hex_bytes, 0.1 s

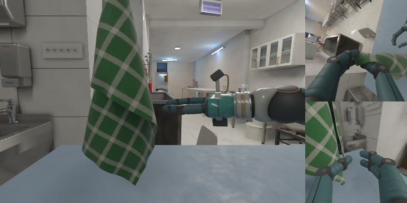R 48 63 391, -89 10 44, 45 0 89, 16, tips 0 -17 146, 12 16 147, -12 16 147. L -84 -265 377, 41 51 75, 20 75 -63, 0, tips 0 7 146, 12 -1 147, -12 -4 147. Base. Head 0 7. Camera 1108, 0 12 99, 100 0 0

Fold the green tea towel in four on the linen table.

7FD8017E6800800800CA28007D680080081E80280081F801800800800800800800FFF800800800800800800800800800800800800800800
